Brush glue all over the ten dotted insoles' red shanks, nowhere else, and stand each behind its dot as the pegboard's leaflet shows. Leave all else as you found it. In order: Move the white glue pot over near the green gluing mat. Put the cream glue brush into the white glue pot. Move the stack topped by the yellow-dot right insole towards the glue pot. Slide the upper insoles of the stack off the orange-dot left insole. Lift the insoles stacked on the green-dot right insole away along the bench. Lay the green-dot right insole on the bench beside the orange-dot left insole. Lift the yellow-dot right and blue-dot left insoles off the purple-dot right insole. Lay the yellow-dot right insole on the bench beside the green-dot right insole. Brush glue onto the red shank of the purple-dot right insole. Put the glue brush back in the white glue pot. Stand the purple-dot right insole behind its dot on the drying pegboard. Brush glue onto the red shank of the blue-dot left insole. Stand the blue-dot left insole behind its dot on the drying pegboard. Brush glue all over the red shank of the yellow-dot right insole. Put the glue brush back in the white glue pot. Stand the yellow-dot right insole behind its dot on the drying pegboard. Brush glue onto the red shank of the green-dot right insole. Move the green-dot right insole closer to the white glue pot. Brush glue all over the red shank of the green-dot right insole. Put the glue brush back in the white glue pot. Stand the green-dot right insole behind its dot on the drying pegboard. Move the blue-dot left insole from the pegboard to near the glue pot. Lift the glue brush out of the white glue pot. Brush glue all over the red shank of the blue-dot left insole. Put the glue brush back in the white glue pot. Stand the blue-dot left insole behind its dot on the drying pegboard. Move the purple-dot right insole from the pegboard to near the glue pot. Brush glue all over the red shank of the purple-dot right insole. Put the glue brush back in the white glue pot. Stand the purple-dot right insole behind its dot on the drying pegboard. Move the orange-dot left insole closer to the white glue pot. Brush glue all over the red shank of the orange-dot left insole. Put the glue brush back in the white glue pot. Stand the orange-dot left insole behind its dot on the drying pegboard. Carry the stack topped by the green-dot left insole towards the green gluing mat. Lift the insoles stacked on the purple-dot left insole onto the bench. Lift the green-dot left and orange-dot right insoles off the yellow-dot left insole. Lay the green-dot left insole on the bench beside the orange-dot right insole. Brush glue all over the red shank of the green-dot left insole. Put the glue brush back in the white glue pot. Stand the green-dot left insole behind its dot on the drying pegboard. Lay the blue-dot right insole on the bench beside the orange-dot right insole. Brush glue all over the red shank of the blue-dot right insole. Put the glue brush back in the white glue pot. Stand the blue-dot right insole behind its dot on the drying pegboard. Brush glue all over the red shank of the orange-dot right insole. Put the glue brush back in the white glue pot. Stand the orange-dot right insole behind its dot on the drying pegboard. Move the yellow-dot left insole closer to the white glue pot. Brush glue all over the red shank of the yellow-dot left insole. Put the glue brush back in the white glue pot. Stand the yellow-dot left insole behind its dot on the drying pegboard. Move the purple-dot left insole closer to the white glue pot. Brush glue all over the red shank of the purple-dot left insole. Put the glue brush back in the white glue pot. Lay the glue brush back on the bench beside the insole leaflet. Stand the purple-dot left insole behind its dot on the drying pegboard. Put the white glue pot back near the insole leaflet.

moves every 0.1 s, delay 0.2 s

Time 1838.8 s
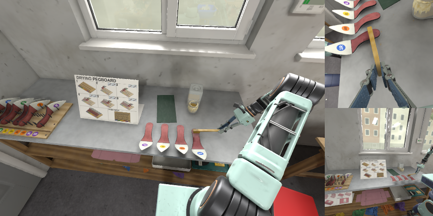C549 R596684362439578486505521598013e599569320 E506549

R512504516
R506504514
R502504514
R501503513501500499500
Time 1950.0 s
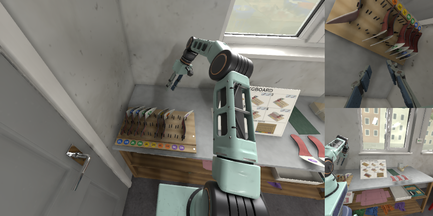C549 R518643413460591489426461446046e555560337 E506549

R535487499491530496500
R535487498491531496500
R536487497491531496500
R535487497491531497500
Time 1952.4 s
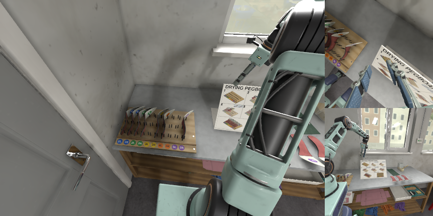C549 R604610391481597512572505570046e569528310 E506549

hold
R500500500
hold
hold
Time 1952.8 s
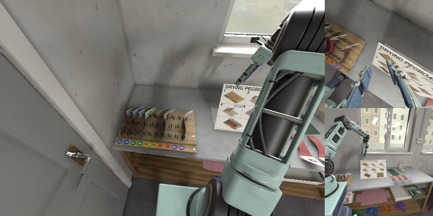C549 R606610390482598512576506565046e569528309 E506549

B500499500
B500497500
B500494500
B500493500
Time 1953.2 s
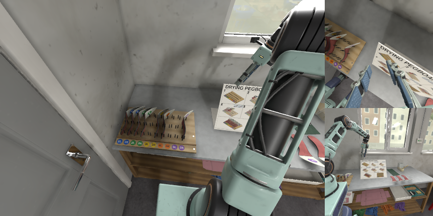C549 R606610390482598512576506565046e569528309 E506549

B500491500
B500490500
B500488500
B500486500
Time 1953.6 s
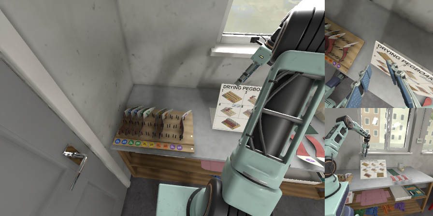C549 R606610390482598512576506565046e569528309 E506549

B500484500
B500483500
B500482500
B500480500
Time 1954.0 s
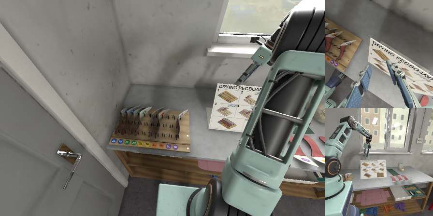C549 R606610390482598512576506565046e568528310 E506549

B501479500
B501477500
B500475500
B500474500
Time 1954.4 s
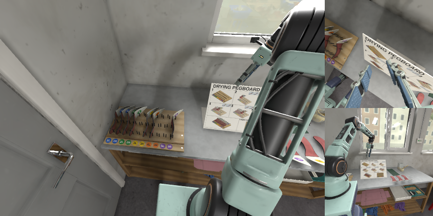C549 R606610390482598512576506565046e568528310 E506549

B500473500
B500472500
B500470500
B500469500
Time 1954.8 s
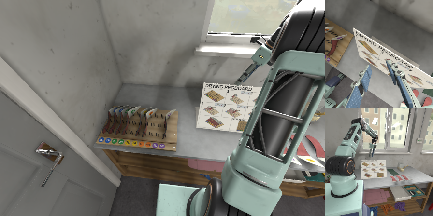C549 R606610390482598512576506565046e568528309 E506549

B500468500
B500467500
B501466500
B501465500
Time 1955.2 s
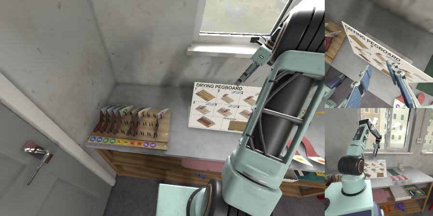C549 R606610390482598512576506565046e567528310 E506549

B500464500
B500464500
B500463500
B500462500
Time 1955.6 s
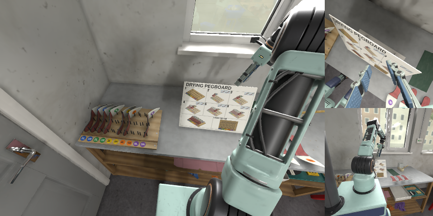C549 R606610390482598512576506565046e567528310 E506549

B500461500
B500461500
B500461500
B501461500
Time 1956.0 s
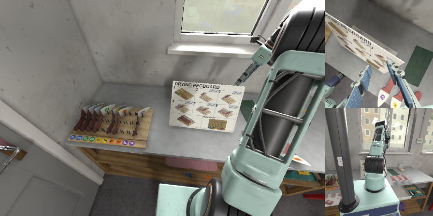C549 R606610390482598512576506565046e567528310 E506549

B501460500
B500459500
B500460500
B500460500
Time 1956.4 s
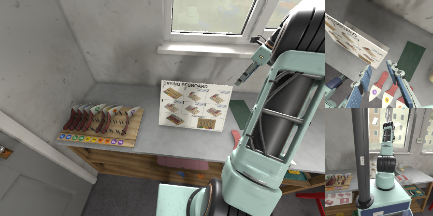C549 R606610390482598512576506565046e567528309 E506549

B500460500
B500460500
B501460500
B501460500
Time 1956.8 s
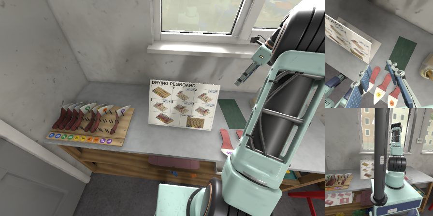C549 R606610390482598512576506565046e567528310 E506549

B500460500
B500461500
B500462500
B500462500
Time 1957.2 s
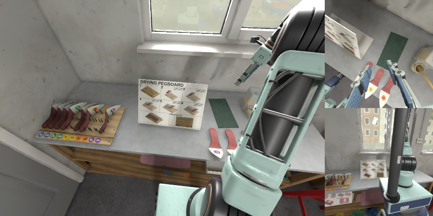C549 R606610390482598512576506565046e567528310 E506549

B500463500
B500463499
B500464499
B501464500
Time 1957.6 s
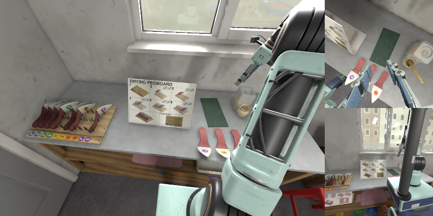C549 R606610390482598512576506565046e567528310 E506549

B501466501
B500467500
B500468500
B500469500
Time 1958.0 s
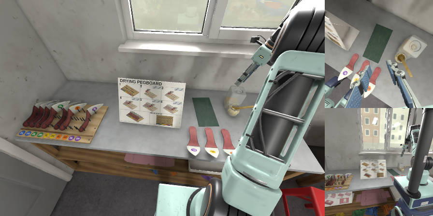C549 R606610390482598512576506565046e569528309 E506549

B500470500
B500471500
B500473500
B500474500
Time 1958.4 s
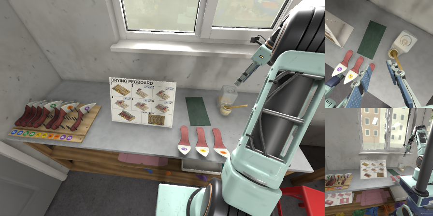C549 R606610390482598512576506565046e568528310 E506549

B500476500
B501477500
B501478500
B500480500
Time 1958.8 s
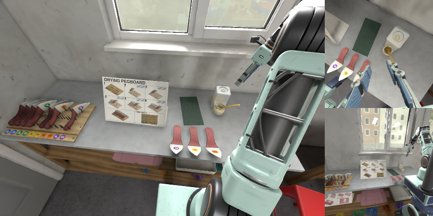C549 R606610390482598512576506565046e569528309 E506549

B500481500
B500483500
B500484500
B500486500
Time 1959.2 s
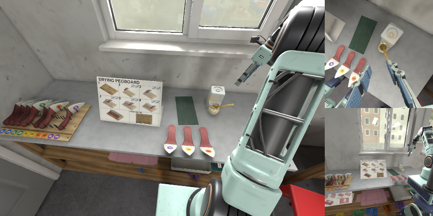C549 R606610390482598512576506565046e568528310 E506549

B500488500
B500490500
B500491500
B500493500
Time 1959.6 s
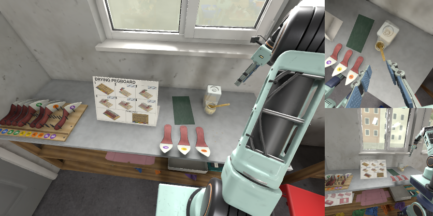C549 R606610390482598512576506565046e569528309 E506549

B500495500
B500497500
hold
hold
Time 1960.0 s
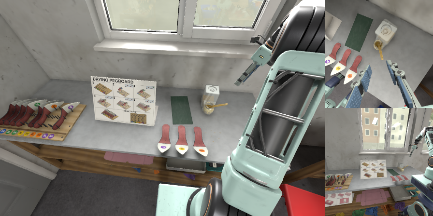C549 R606610390482598512576506565046e569528309 E506549

R500501500
R500506500
R500514500
R499527501
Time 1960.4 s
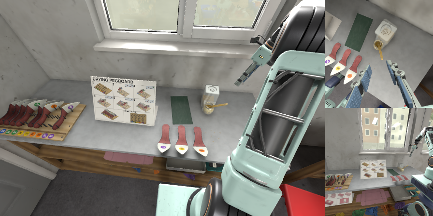C549 R606610390482598512576506565046e569528310 E506549

R499539501
R499548501
R499551501
R499548502500499500500
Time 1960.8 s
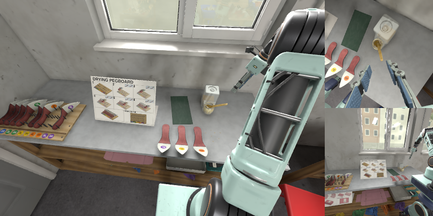C549 R605621390482598512576506565046e570530312 E506549

R499543501
R500531500
R500518500
R500508500
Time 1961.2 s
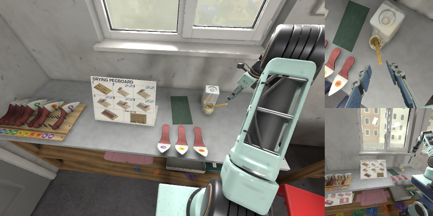C549 R605644390481598511575507566046e572536317 E506549

hold
hold
hold
hold
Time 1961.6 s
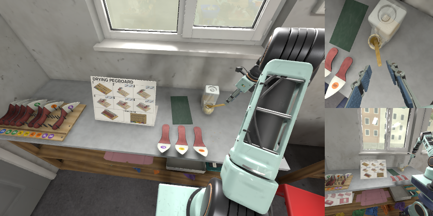C549 R605647390481598511575507566046e573538318 E506549

R500506501501501501490
R499512501502502502500
R498516501502502502500
R497517502
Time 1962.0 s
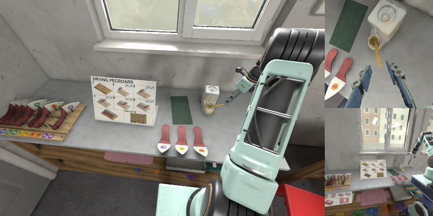C549 R605649390481597512576507565040e573538318 E506549

R497518503
R497517503
R497514503
R497512502
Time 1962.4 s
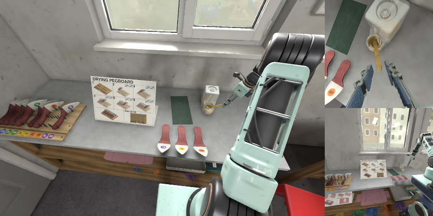C549 R603657391479597514577507564036e575541320 E506549

R498507501
hold
hold
R500500500501500500474
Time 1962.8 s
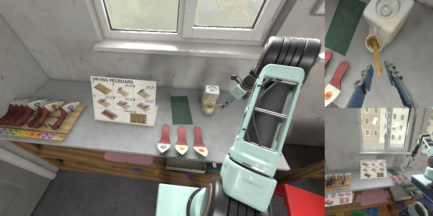C549 R602661392479597514576507564036e575544322 E506549

hold
hold
hold
hold
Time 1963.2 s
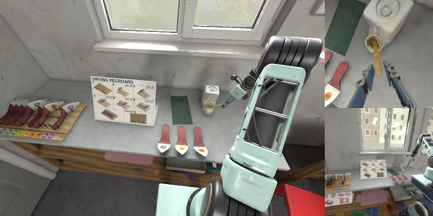C549 R603661392480597515576506564024e575543321 E506549

hold
R500500500499500500496
R500500500499500500496
hold
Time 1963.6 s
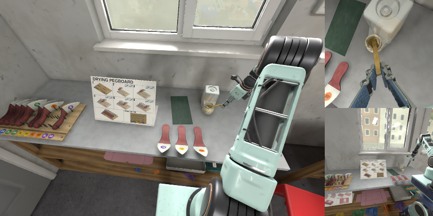C549 R602661392480597515577506564013e575543321 E506549

hold
hold
hold
R501496498499499499500
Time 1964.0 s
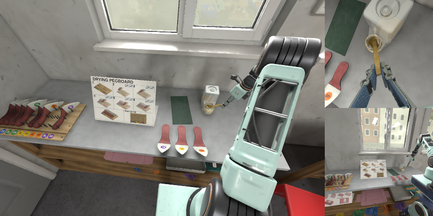C549 R602661392480597514577507564013e575544322 E506549

R501491498498499497500
R498487502495498494500
R494487507493497491500
R491488509492497490500
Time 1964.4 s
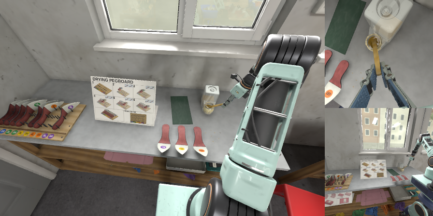C549 R603658391483598512576506565013e574542321 E506549

R491488509492498490500
R492487509492498490500
R492487509492497490500
R493485507492498491500
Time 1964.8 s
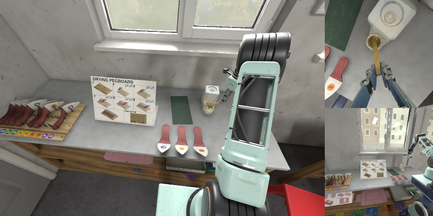C549 R599652395497600500574502567013e563543326 E506549

R494482505493499492500
R496478504494499493500
R497477503494499494500
R498481502495500496500
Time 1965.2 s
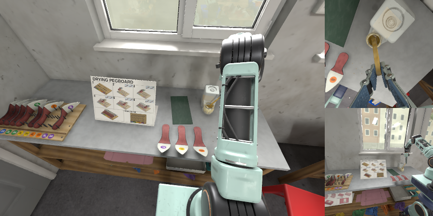C549 R596645398511599489572500569013e555546330 E506549

R498487502496500497500
R499493501
R499497501
R500498501
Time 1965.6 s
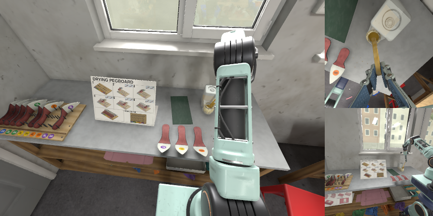C549 R595637399517597483572500570013e551549332 E506549

R500498501499500499500
R499498501
R499498501
R499498500
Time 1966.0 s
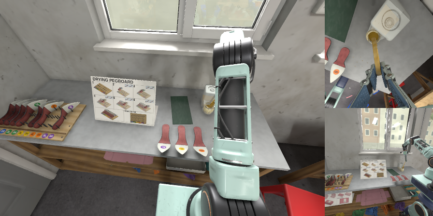C549 R595637399518597482572500570013e551550332 E506549

R500498500
R499498501
R499498501499500499500
R499498501
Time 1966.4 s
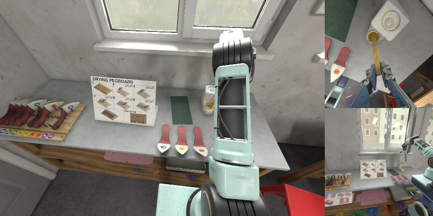C549 R595636399518597482572500570013e551550332 E506549

R499498501
R500498501
R500498501
R499498500499500500500
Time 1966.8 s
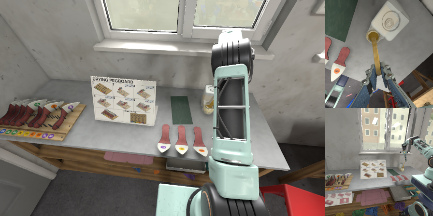C549 R595635400519596481572500570013e551550332 E506549

R499498500499500499500
R499498501
R499498501
R500498501
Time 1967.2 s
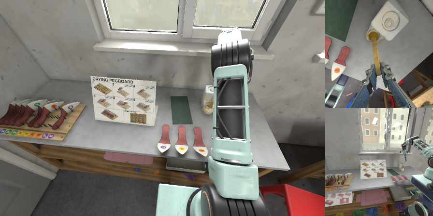C549 R594634400520596480572500570013e551551333 E506549

R500498501499500500500
R499498500
R499498500
R499497501500500499500
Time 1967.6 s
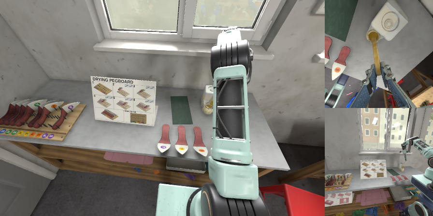C549 R594633400520596479572501570013e551552333 E506549

R499498501
R499498501
R500498501499500500500
R500498500
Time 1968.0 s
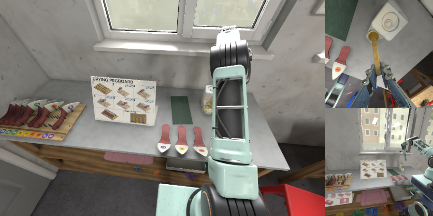C549 R594632401520596479572500570013e550552333 E506549

R499499500499500499500
R499497501
R499497501
R500498500
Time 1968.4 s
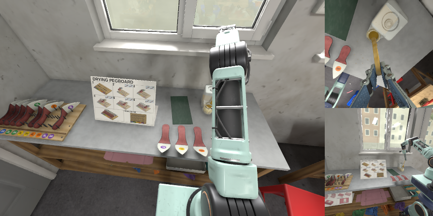C549 R593631401521595478572500570013e550553334 E506549

R500497500
R500493498500499502500
R500491495500498504500
R500498488500496510500
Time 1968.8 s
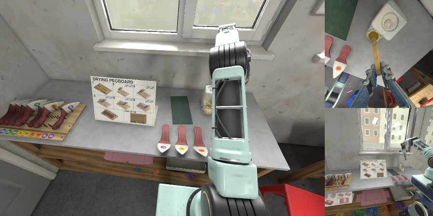C549 R593630401521595478571500570013e550553334 E506549

R500507483501494515500
R502512480502493517500
R501514480503492517500
R500515481503492516500
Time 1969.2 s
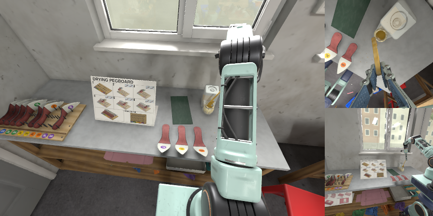C549 R593629396510597479567509574013e554547330 E506549

R501516481503493516500
R501517481504493516500
R501518480505492516500
R501519480505492516500
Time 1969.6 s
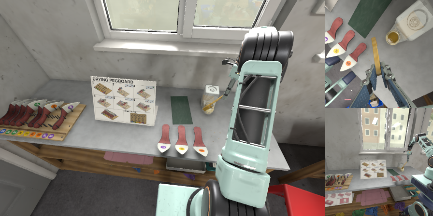C549 R594637387484597484552522583013e563542325 E506549

R501520480506493516500
R501522481506494516500
R502523480507494516500
R501523480508493515500
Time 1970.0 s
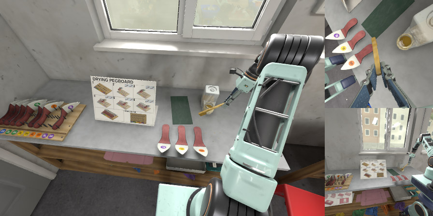C549 R594646378462592489536526590013e575542321 E506549

R501524480508493515500
R501525481508494515500
R502527480509495515500
R502527480510495514500
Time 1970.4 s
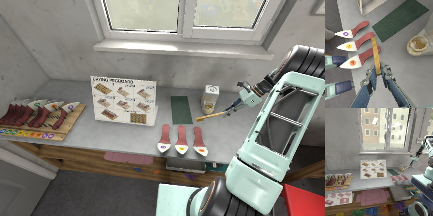C549 R595656369443582494521522595013e588548317 E506549

R501528480510495514500
R501529481510496514500
R501530481510496514500
R501526484509497511500
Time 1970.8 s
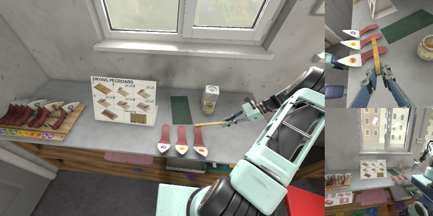C549 R595668361426567500510511599013e601559314 E506549

R501520489506498507500
R500511494503499503500
R500504498501500501500
hold
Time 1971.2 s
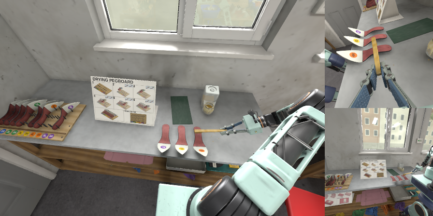C549 R596678355417555504505500600013e611574310 E506549

hold
R505502499502499500500
R510504498504499500500
R512506498505499500500
